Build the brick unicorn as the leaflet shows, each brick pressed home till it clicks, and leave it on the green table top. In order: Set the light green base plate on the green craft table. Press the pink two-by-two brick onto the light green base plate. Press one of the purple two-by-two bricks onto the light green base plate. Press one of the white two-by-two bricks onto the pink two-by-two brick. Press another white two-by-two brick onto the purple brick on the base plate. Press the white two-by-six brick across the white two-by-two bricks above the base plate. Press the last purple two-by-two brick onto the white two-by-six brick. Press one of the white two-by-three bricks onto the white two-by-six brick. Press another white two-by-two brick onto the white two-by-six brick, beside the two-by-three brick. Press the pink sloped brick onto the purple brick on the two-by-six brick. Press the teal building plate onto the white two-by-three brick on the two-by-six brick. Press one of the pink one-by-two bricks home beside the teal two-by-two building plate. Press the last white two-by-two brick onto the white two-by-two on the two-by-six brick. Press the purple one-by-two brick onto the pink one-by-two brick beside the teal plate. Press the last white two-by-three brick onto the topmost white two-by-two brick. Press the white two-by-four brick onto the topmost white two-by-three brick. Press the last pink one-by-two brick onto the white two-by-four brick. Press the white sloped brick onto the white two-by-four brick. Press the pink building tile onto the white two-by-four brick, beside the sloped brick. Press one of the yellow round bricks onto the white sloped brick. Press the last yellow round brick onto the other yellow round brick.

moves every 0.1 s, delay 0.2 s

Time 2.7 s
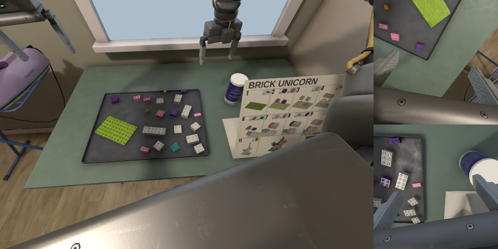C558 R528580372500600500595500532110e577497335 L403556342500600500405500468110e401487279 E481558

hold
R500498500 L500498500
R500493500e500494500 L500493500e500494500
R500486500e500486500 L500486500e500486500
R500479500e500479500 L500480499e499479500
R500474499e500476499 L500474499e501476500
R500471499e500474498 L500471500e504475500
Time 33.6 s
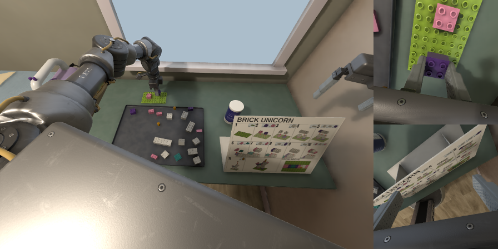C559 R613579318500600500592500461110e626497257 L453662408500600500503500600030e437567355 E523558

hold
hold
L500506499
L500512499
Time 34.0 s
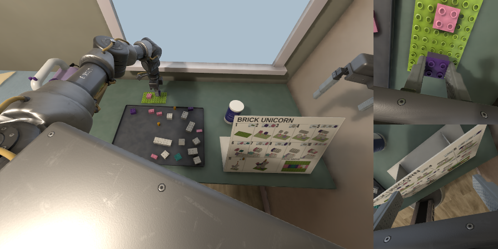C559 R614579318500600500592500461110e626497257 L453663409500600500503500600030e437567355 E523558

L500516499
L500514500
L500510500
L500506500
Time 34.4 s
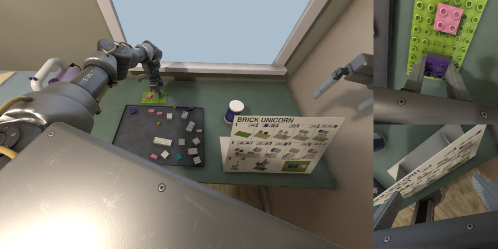C559 R614579318500600500592500461110e626497258 L453666408500600500503500600030e439570355 E523558

L500505500
L500505500
L500507500
L500508500
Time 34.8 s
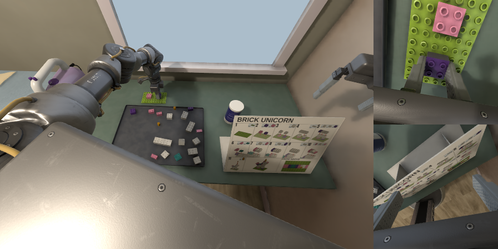C559 R614579318500600500592500461110e626497258 L453670409500600500503500600030e441572354 E523558

L500508500
L500506500
L500503500
L500500500
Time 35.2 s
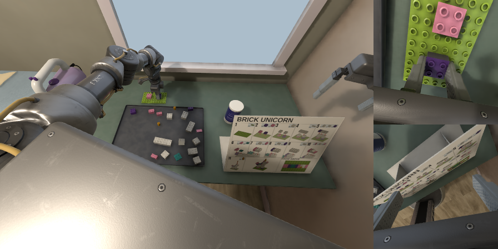C559 R614579318500600501592500461110e626497258 L453670409500600500503500600030e443574354 E523558

hold
hold
hold
L500500499500500500517
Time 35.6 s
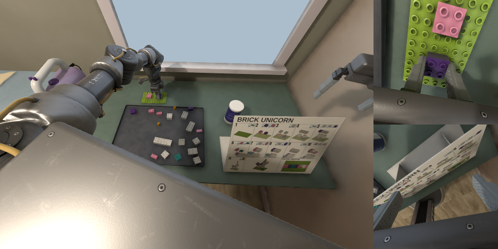C559 R614579318500600500592500461110e626497257 L453670409500600500503500600030e442573354 E523558

hold
hold
hold
hold
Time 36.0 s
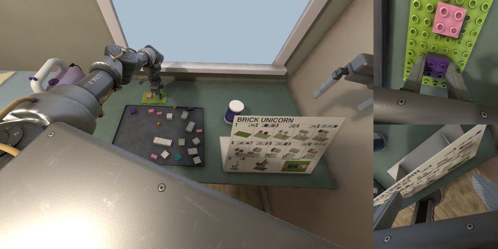C559 R614579318500600500592500461110e626497257 L453670408500600500503500600039e442573354 E523558

hold
L500498500
L500492500
L500485498
L504476490e471474504
L511472478
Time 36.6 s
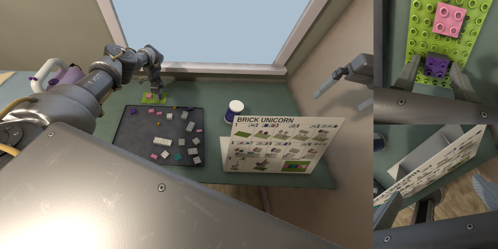C559 R614579318500600500592500461110e626497257 L453669408500600500503500600047e441572354 E523558

L520477460500501500500
L528486445500502500500
L533493435
L534496435499502499500
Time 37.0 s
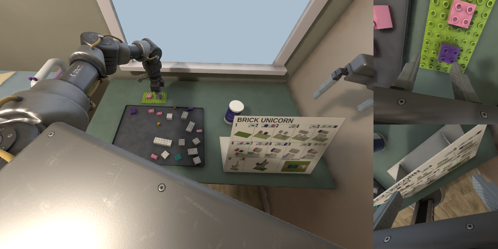C559 R614580318500600500592500461110e626497258 L457661401499600500503500600047e428563355 E523558

L531500440499502500500e495503498
L526505449499502500500e504505500
L516511467
L508514484
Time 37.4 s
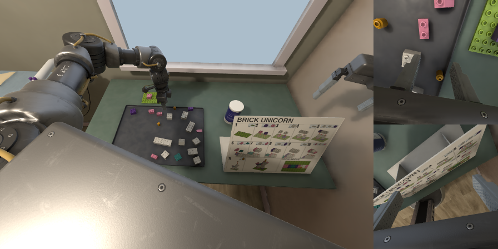C559 R614580318500600500592500461110e626497258 L468658380500600501505499600047e420563354 E523558

L503510495
hold
L500501500
hold
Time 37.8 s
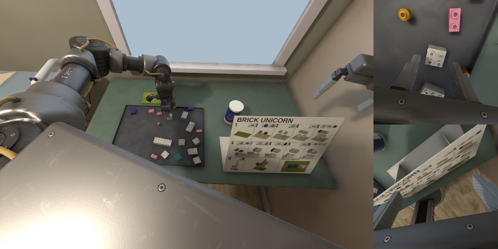C559 R614580318500600500592500461110e626497258 L474663368499600500506500600047e422566354 E523558

hold
L500503500
L500508500
L500515500500499500500
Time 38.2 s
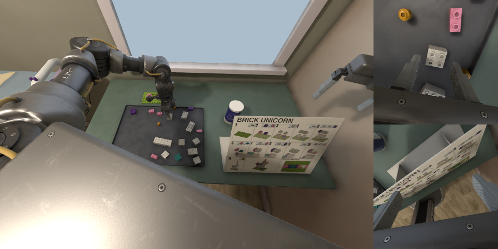C559 R614580318500600500592500461110e626497258 L474663368500600500506500600047e422566354 E523558

L500519500
L500517500
L501512500
L500506500
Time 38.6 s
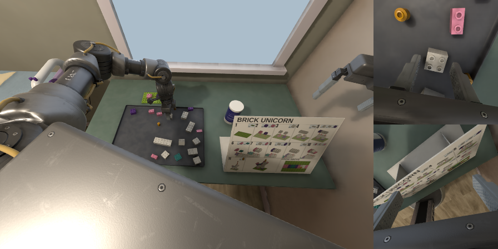C559 R614580318500600500592500461110e626497258 L474668368500600500505500600047e423569353 E523558

hold
hold
L500500500
hold
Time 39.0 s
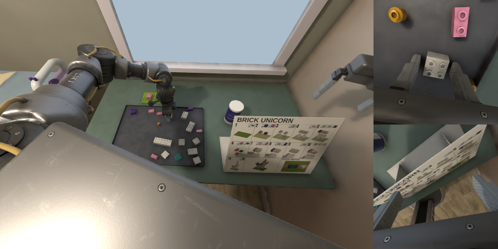C559 R614580318500600500592500461110e626497258 L474671368500600500505500600047e424571353 E523558

L500500500500500500480
hold
hold
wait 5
L500500500500500500494
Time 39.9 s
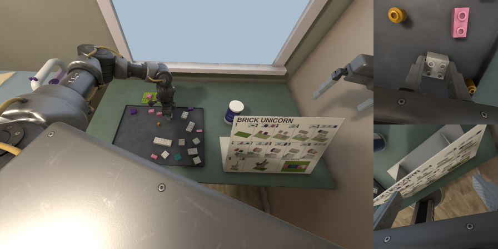C559 R614580318500600500592500461110e626497258 L474671368500600500505500600031e424571353 E523558

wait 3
L500493499
L500484500
L495473506
L488468513
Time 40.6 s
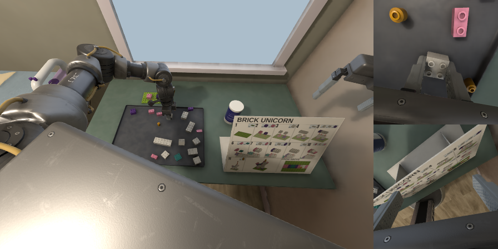C559 R614580318500600500592500461110e626497257 L474670368500600500505500600030e424571353 E523558

L474472528
L462483541500499500500e483482499
L454492550
L452496554500499500500
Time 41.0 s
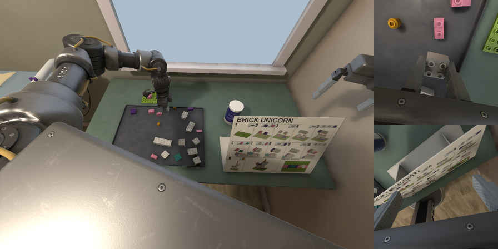C559 R613580318500600500592500461110e626497258 L467659376500600500505500600030e419564353 E523558

L451497555500499500500
L453498553501498500500
L459503546
L466509537
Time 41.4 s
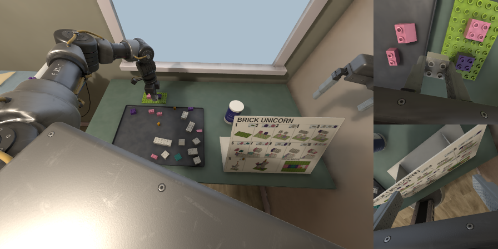C559 R614580318500600500592500461110e626497257 L449657396500600499504501600030e416561353 E523558

L480514523
L492516510
L499512502
L500505500
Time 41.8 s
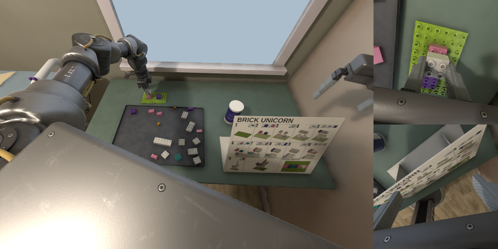C559 R614580318500600500592500461110e626497257 L437661409500600500503500600030e424564354 E523558

hold
hold
hold
L501503499
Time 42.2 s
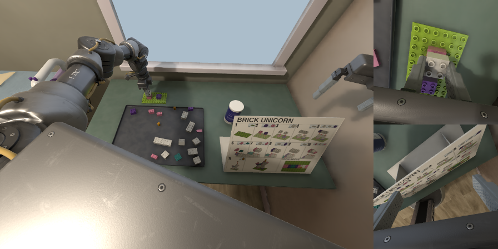C559 R614580318500600500592500461110e626497258 L437663409500600501503499600030e426567354 E523558

L501505498
L501505498
L500504499
L500504500
L500506501
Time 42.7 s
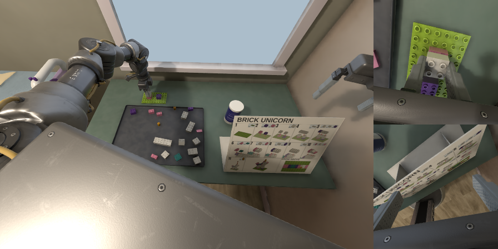C559 R614580318500600500592500461110e626497258 L437664409500600500503500600030e426567354 E523558

L500508501
L500510501
hold
hold
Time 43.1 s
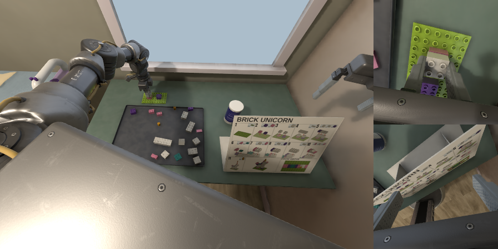C559 R613580318500600501592500461110e626497258 L437665409500600501503499600030e427568355 E523558

L500507500
L500505500
hold
hold
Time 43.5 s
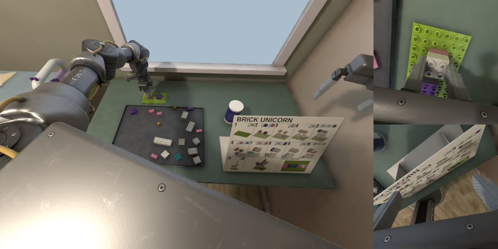C559 R613580318500600501592501461110e626497259 L437665410500600501503499600030e427569355 E523558

hold
L500500500
L500496500
L500495501
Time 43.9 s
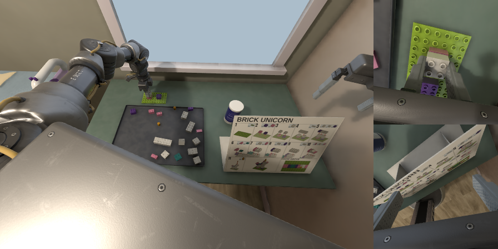C559 R614580318500600501592500461110e626497258 L437665409500600501503499600030e427568355 E523558

L500496502
L500500501
L501503500
L500505500
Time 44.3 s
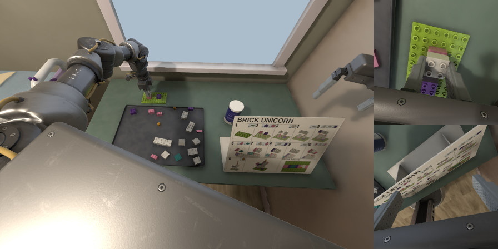C559 R614579318500600500592500461110e626497257 L437664409500600500503500600030e426567354 E523558

L500504500
L499505500
L500507500
L500509500
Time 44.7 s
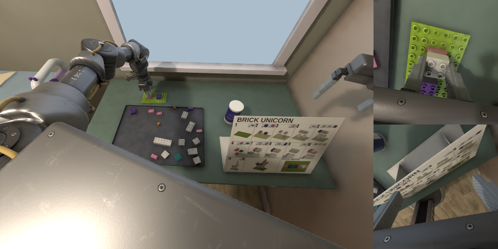C559 R614580318500600500592500461110e626497257 L437665409500600500503500600030e427568354 E523558

L499510500
L499511500
hold
L499508500
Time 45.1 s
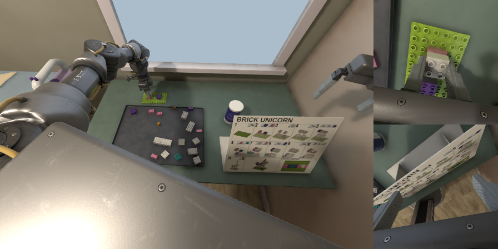C559 R613580318500600501592501461110e626497258 L437665410500600501502499600030e429569355 E523558

L500506500
L500505499
hold
hold
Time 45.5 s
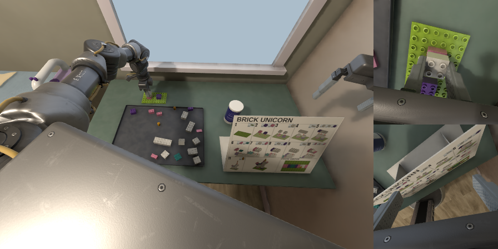C559 R613580318500600501592500461110e626497258 L437665410500600500502500600030e429569355 E523558

hold
L500500500
L499495499
hold
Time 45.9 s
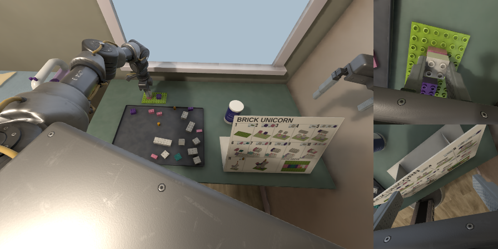C559 R614580318500600500592500461110e626497258 L437665409500600501503499600030e428568355 E523558

hold
L500501499
L500503499
L500504500
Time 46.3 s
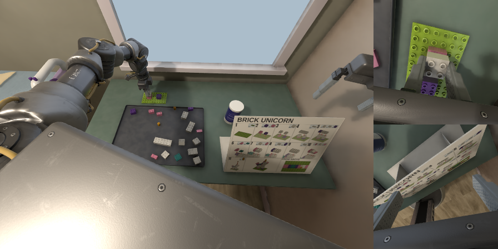C559 R614579318500600500592500461110e626497258 L437663409500600500503500600030e426567354 E523558

L500504500
L499502500
hold
L500500499
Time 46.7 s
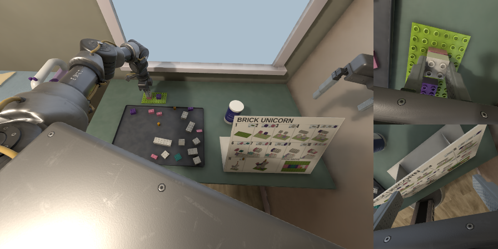C559 R614580318500600500592500461110e626497257 L437665409500600500503500600030e427568354 E523558

L502500499
L502500500
L501500502
L499500502
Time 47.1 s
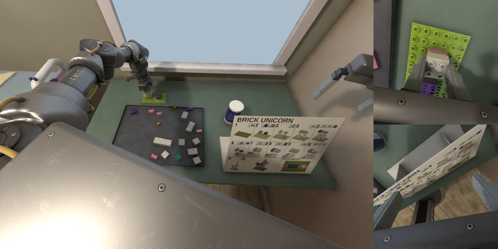C559 R614580318500600500592500461110e626497258 L437665409500600500503500600030e426568354 E523558

L498500500
hold
L500501499
L501503499
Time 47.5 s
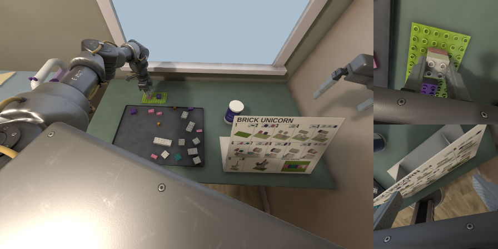C559 R613580318500600500592500461110e626497258 L437665409500600500503500600030e427568354 E523558

L501506500
L501508500
L501509500
L501508500
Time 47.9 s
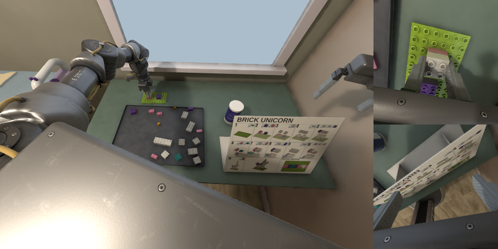C559 R614580318500600501592500461110e626497258 L437665409500600501503499600030e427569355 E523558

hold
L501504500
L501502499
L501501499
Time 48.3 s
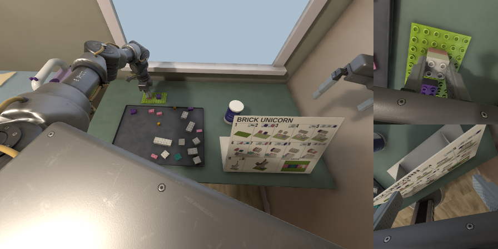C559 R614580318500600501592500461110e626497258 L437666410500600501502499600030e429570355 E523558

hold
hold
L501501500500501499517
hold
L500501500
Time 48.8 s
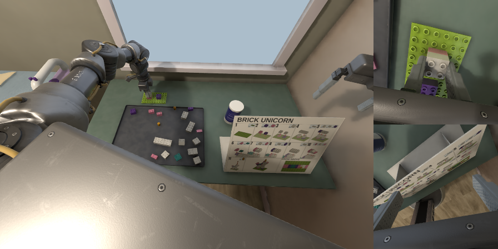C559 R614580318500600500592500461110e626497258 L437666409499600501503499600030e428569354 E523558

L500501500500500500500
hold
hold
L500498500
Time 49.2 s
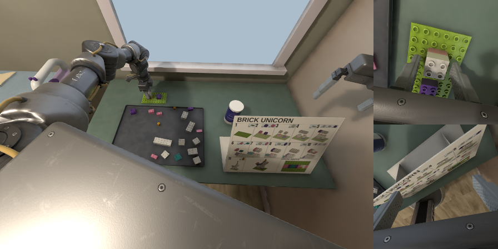C559 R614580318500600500592500461110e626497257 L437666409500600500503500600047e428569354 E523558

L500493500
L500485498
L503477488499502500500e474476498
L508472474500504500500
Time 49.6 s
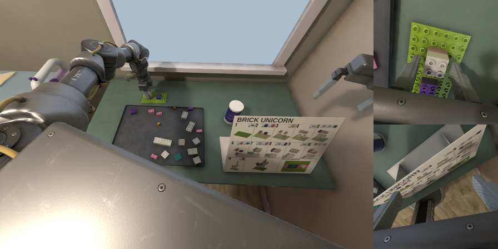C559 R614580318500600500592500461110e626497257 L437665409500600500503500600047e427569354 E523558

L515479455500508500500
L520490442500512500500
L523499432499514500500
L524501429499515500500
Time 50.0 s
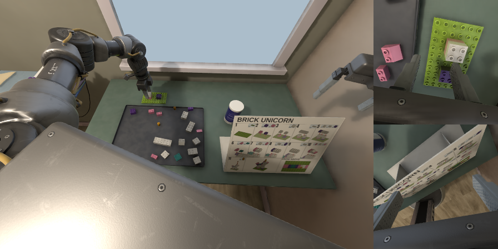C559 R614579318500600500592500461110e626497258 L441656397500600501510499599047e413559352 E523558

L525502428499515500500e484500493
L525503428499514500500e492503496
L525503428499514500500e501504500
L525503427499515500500
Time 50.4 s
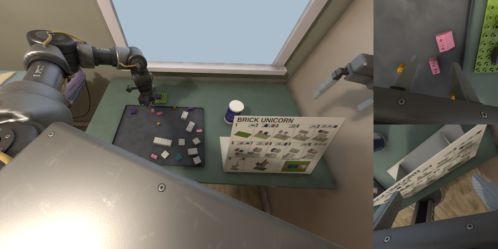C559 R614579318500600500592500461110e626497257 L450656370499600501530499596047e402559348 E523558

L525502428499515500500
L525503428499515500500
L526503427499515500500e544511514
L525503429499514500500e558508516
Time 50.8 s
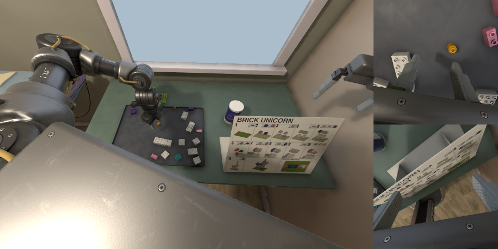C559 R614580318500600500592500461110e626497258 L460657343500600501547499588047e405561349 E523558

L523504435499512500500e568508514
L520507442499509500500e572511509
L513512462500505500500e553514503
L506515481e524516499
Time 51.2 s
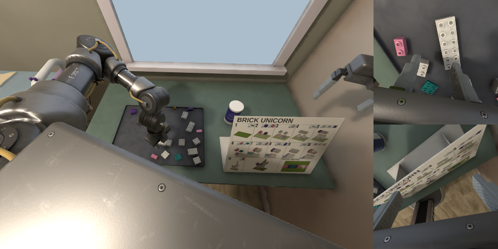C559 R614580318500600500592500461110e626497258 L469658316500600500562500578047e425566354 E523558

L501512494e504511499
hold
hold
hold
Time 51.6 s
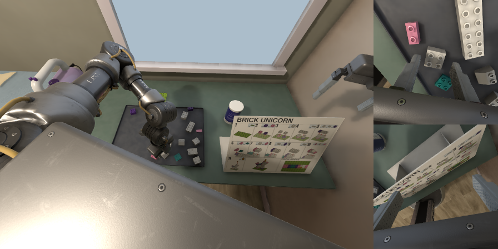C559 R614580318500600500592500461110e626497258 L471663308500600500564500577047e439571355 E523558

hold
hold
L500503499
L501508498500501500500
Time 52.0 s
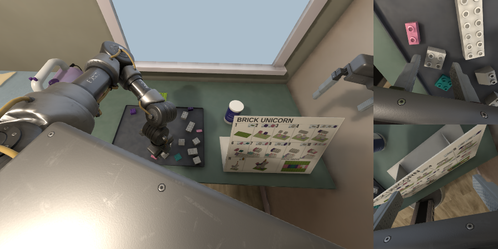C559 R613580318500600500592500461110e626497258 L471663309500600500564500577047e439571355 E523558

L502515497
L502519498
L501517499
L500512499
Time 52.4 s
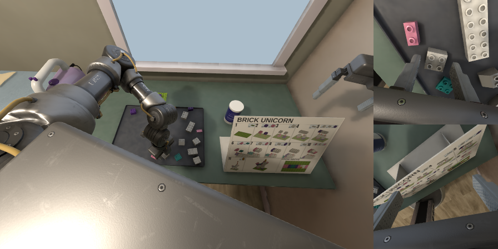C559 R614580318500600500592500461110e626497258 L472667308500600500565500576047e439574354 E523558

L500506499
L500502500
hold
hold
